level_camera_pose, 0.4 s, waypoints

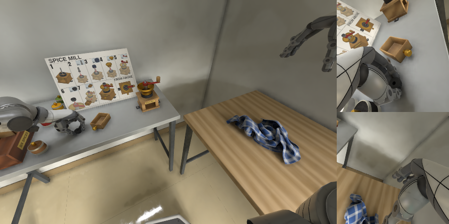R 417 137 389, 0 100 -1, -18 0 98, 104, tips 9 -10 133, 25 112 135, 7 113 135, -11 113 131. L -447 473 385, 0 100 0, -54 0 -84, 21, tips 16 -32 134, 27 -69 136, 7 -69 135, -11 -43 66. Base. Camera 491, 0 68 74, 100 0 0
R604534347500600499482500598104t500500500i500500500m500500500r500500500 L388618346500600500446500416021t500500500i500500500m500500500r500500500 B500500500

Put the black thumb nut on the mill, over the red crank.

L389615346500600500446500416006t503472490i497514495m500512495r500499496
